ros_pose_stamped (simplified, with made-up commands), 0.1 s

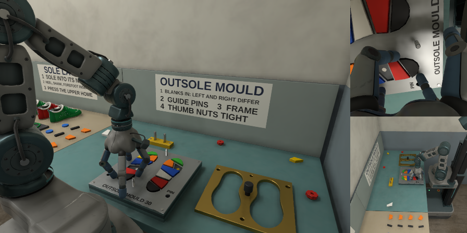R 315 80 48, 0 0 -100, -54 84 0, 55, tips 0 -37 157, 97 0 156, 0 37 157, -97 0 156. Base. Camera -133 -315 450, 84 42 -34, 44 -90 0
pose: {position: {x: 0.3151, y: 0.0798, z: 0.0478}, orientation: {x: 0.283, y: -0.959, z: 0.000, w: 0.001}}
gripper: {position: 0.0551}
thumb: {thumb_x: 0.0000, thumb_y: -0.0371, thumb_z: 0.1568}
index: {index_x: 0.0973, index_y: 0.0000, index_z: 0.1559}
middle: {middle_x: 0.0000, middle_y: 0.0371, middle_z: 0.1569}
ring: {ring_x: -0.0971, ring_y: 0.0000, ring_z: 0.1558}
base: {forward: 0.0000, left: 0.0000, turn_left: 0.000}

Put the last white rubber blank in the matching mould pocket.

pose: {position: {x: 0.3151, y: 0.0798, z: 0.0479}, orientation: {x: 0.283, y: -0.959, z: 0.000, w: 0.001}}
gripper: {position: 0.0587}
thumb: {thumb_x: 0.0000, thumb_y: -0.0384, thumb_z: 0.1567}
index: {index_x: 0.1143, index_y: 0.0000, index_z: 0.1459}
middle: {middle_x: 0.0000, middle_y: 0.0389, middle_z: 0.1569}
ring: {ring_x: -0.1141, ring_y: 0.0000, ring_z: 0.1458}
